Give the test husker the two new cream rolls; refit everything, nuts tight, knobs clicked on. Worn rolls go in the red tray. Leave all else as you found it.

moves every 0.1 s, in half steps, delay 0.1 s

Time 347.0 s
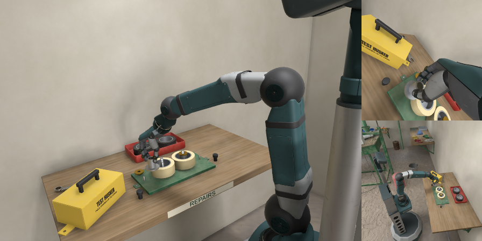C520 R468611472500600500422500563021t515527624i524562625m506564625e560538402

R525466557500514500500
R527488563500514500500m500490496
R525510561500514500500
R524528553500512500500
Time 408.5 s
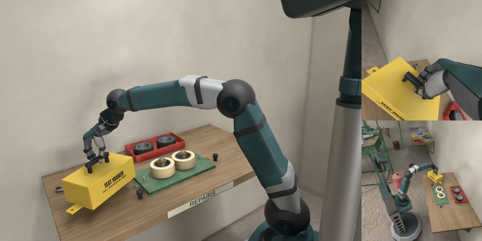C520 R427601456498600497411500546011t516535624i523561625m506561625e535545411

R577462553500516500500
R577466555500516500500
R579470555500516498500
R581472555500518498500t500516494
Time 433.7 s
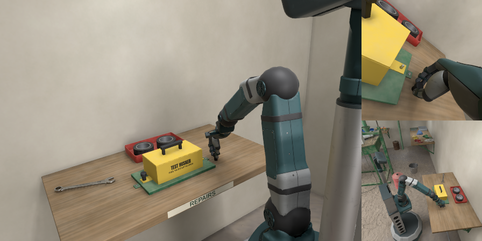C520 R533636516500600500476500597015t515529624i524559625m506560625e562540415

R464470505500492500500
R449476510500490500500
R445484510498490500500
R453490509500490500500
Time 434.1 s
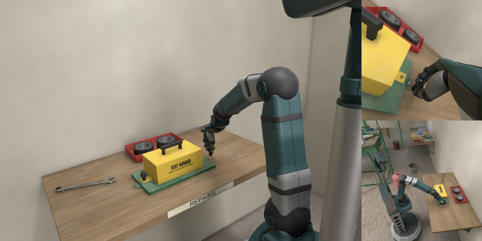C520 R526629518500600500471500596015t515529624i524559625m506560625e561540414

R472496504
hold
R496500499
hold
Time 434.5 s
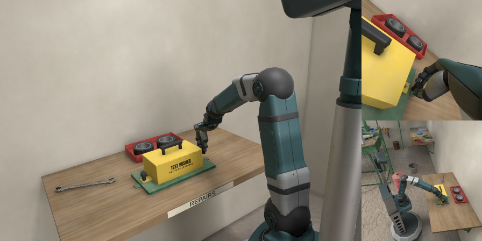C520 R520628519500600500467500594015t515529624i524559625m506560625e560540416

hold
hold
R491500495500498500500
R481502493500496500500
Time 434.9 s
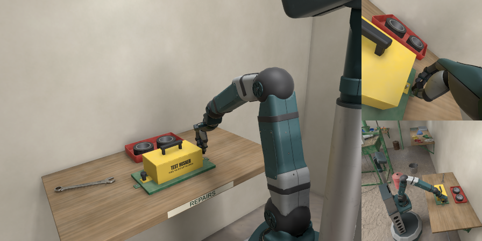C520 R519628518500600500466500594015t515529624i524559625m506560625e560540416

R478502491500496500500
R483502492500496500500
R489502496
hold
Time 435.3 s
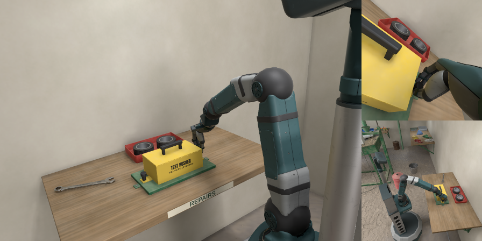C520 R515629517500600500463500593015t515529624i524559625m506560625e559540416

R498504500
R500506500
R500508500
R500508500
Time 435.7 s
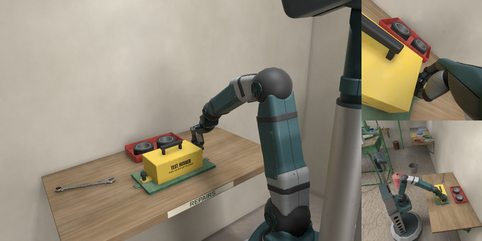C520 R515630517500600500463500593015t515529624i524559625m506560625e559540416

hold
hold
hold
R500506500
R500510500
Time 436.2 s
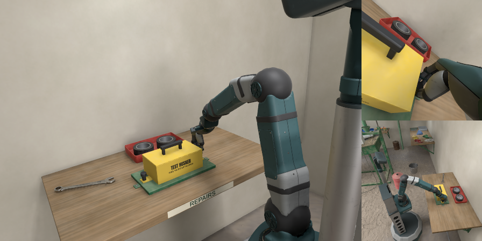C520 R515630517500600500463500593015t515529624i524559625m506560625e559540417

R500510500
R500506500
hold
hold
